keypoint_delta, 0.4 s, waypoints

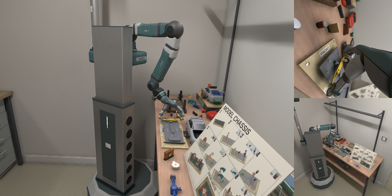R 163 497 1107, 1 80 -60, 100 0 0, 96, tips 17 -24 117, 22 113 120, 4 113 123. Base. Camera 539, 1 32 95, 100 -3 0

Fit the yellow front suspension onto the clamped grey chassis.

R499503501500499500500499500t498506502i500482505m501487502 B500500500
